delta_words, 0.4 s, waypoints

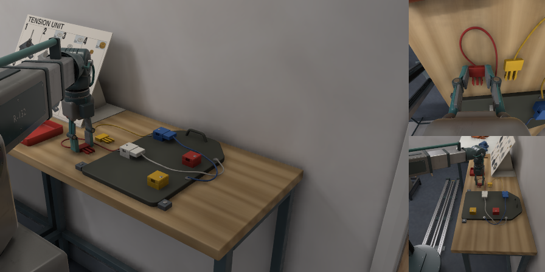R -313 538 1057, 0 100 0, 65 0 76, 33. Camera 556, 2 43 90, 100 -4 0

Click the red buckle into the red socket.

R right 20 up 40 close 33
